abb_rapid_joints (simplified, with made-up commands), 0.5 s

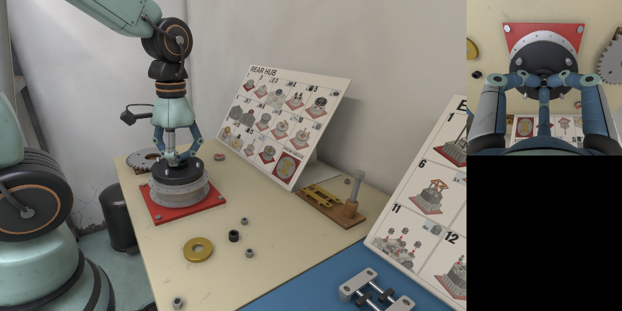R joints -8 -24 134 -2 58 -49, 233 32 93, -1 0 -100, 53 85 0, 12, tips 0 -15 132, 12 6 132, -12 7 132. Torso joints 126. Base. Camera 66 -462 345, 49 76 -42, 84 -54 1
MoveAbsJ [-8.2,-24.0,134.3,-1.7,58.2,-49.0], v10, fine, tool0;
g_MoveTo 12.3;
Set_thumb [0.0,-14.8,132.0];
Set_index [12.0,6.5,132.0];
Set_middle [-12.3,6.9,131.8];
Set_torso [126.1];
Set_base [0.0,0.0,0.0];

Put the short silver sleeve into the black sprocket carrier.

MoveAbsJ [-8.2,-23.9,134.3,-1.7,58.1,-49.0], v10, fine, tool0;
g_MoveTo 20.9;
Set_thumb [0.0,-18.9,132.1];
Set_index [16.0,8.5,132.1];
Set_middle [-16.3,8.9,131.9];
